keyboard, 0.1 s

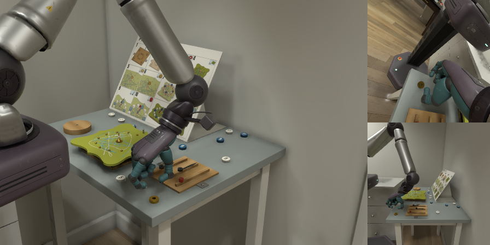R -64 468 782, -1 100 0, -83 0 -56, 18, tips 17 23 107, 17 70 108, 6 43 74, -10 40 66, -21 39 59. Base. Camera 507, 1 37 93, 100 -2 0

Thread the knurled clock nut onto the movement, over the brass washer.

> f3 q1
